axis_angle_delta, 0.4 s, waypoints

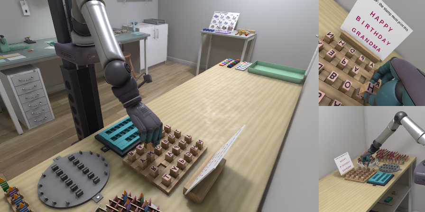R 705 -197 91, 1 0 -100, 100 3 1, 5, tips 15 33 124, 16 62 125, 6 44 64, -9 41 57, -22 41 52. Camera 1024 -537 503, -55 66 -51, 76 65 2

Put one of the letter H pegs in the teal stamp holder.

position: -10.2 0.6 -0.1; rotation: 0.27 0.96 0.02 0.5; gripper: 0.0; thumb: 0.5 3.8 -2.0; index: 0.8 -3.8 -2.2; middle: 0.0 0.0 -0.1; ring: -0.1 0.2 -0.1; little: 0.0 0.0 0.0
